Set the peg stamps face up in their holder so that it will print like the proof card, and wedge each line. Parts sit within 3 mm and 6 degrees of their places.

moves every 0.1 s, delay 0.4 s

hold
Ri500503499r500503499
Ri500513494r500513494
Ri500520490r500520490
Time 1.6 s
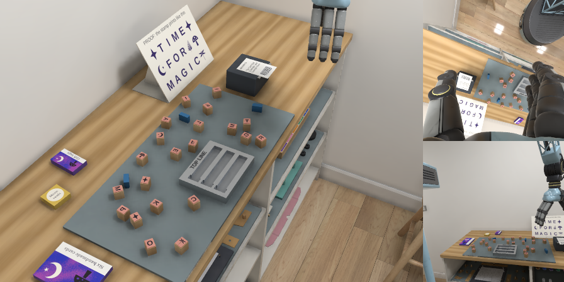C543 R578671542500600500484500401153t500408676i530590678m500590678r470590678e610510479

Ri500528483r500528483
Ri500522485r500522485
Ri500512491r500512491
Ri500506494r500506494
hold
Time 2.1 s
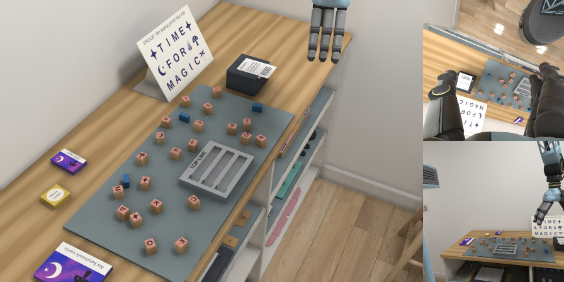C543 R578671542500600500484500401153t500408676i530605671m500590678r470605671e610510479

Ri500503497r500503497
Ri500503497r500503497
R500499500i500503497r500503497
Ri500503497r500503497e501501498
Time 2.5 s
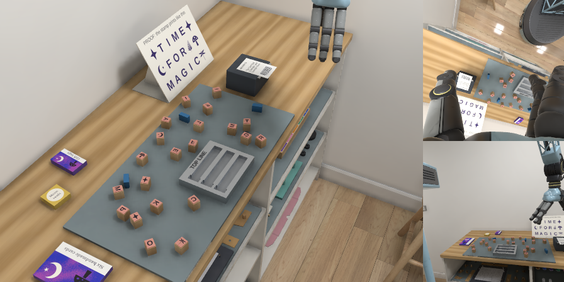C543 R578671542500600500484500401153t500407676i530621660m500590678r470621660e610510479

Ri500503497r500503497
Ri500503497r500503497e501502497
Ri500506494r500506494e501502496
Re502504496
Re502503495
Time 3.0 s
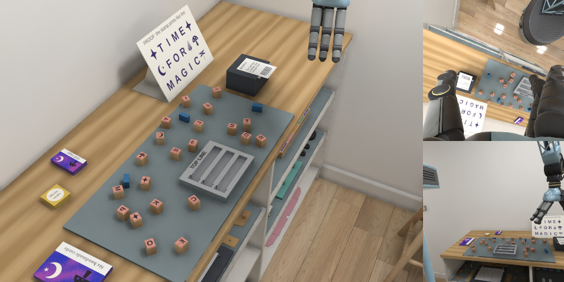C543 R577671542500600500484500401153t500407676i530619662m500590678r470619662e610510479

Re502504495
Re503505494
Ri500506495r500506495e503506493
Ri500503497r500503497e503506492
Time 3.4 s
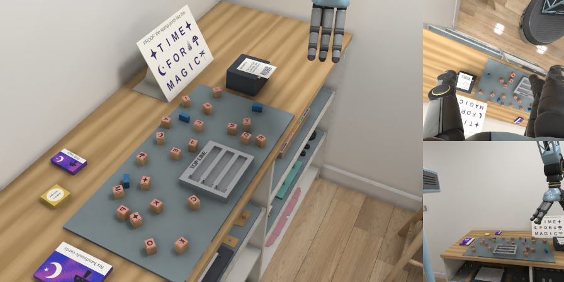C543 R577671542500600500484500401153t500407676i530619662m500590678r470619662e610511477

R500499499i500503497r500503497e503507492
Ri500503497r500503497e503507492
Re503508492
Re502509492
